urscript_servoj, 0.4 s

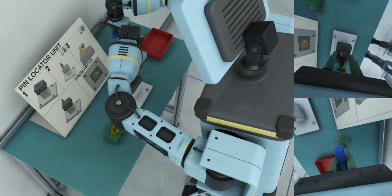R joints 98 28 -85 56 -95 90 -59, 615 -262 996, 0 0 -100, 100 -5 0, 20. L joints 98 -6 -85 69 -97 93 -19, 464 -101 1015, 0 0 -100, -100 6 0, 38. Torso joints 493. Base. Camera 87 589 2023, 22 -49 -84, -91 -41 0
servoj([1.7142, 0.4864, -1.4889, 0.9858, -1.6610, 1.5656, -1.0227]) # right
rq_move(209) # right
servoj([1.7102, -0.1061, -1.4766, 1.1982, -1.6974, 1.6314, -0.3318]) # left
rq_move(168) # left
set_torso([0.493])
set_base([0.000, 0.000, 0.0000])

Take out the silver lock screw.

servoj([1.7071, 0.4851, -1.4906, 0.9844, -1.6638, 1.5580, -1.0233]) # right
rq_move(255) # right
servoj([1.6800, -0.1024, -1.4996, 1.1995, -1.7179, 1.6017, -0.3305]) # left
